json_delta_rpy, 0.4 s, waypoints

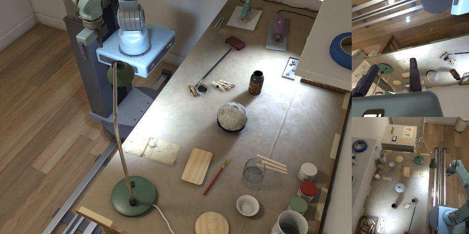R 179 -375 323, 2 1 -100, 1 100 1, 72. Base. Camera 911 -1144 1100, -31 57 -76, 89 46 -2

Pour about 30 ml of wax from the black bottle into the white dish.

{"arm": {"position": {"x": 65.0, "y": 60.7, "z": -19.0}, "rotation": {"roll": 7.6, "pitch": -6.7, "yaw": -10.7}}}
